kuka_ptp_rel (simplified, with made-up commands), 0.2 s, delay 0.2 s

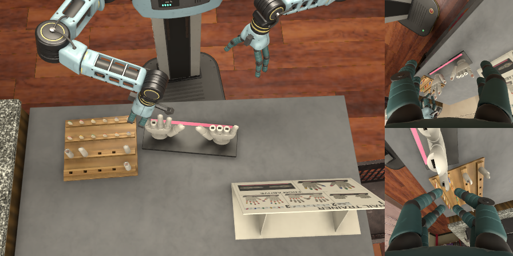R joints 107 38 -109 107 -87 96 -90, 443 -198 177, -1 -34 -94, 91 -39 13, 20, tips 19 -19 131, 19 18 131, -19 15 130, -19 -15 131. L joints 86 70 -61 139 104 -93 -74, 344 175 276, 15 -21 -96, 81 58 0, 112, tips 18 66 131, 19 -66 131, -19 -66 131, -19 66 131. Torso joints 717. Base. Camera 993 -103 1445, -35 6 -93, 16 99 0

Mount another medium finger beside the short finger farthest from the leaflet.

R: PTP_REL {A1 -0.43, A2 1.86, A3 -4.10, A4 -2.15, A5 -5.80, A6 -4.40, A7 -11.05}
R: GRIP(15.5)
R: SET_thumb({thumb_x 0.2, thumb_y 1.1, thumb_z 0.4})
R: SET_index({index_x 0.0, index_y -1.8, index_z -0.1})
R: SET_middle({middle_x 0.0, middle_y -1.2, middle_z -0.2})
R: SET_ring({ring_x 0.0, ring_y 1.6, ring_z -0.2})
L: PTP_REL {A1 0.02, A2 -0.05, A3 0.00, A4 -0.09, A5 0.01, A6 -0.04, A7 -0.03}
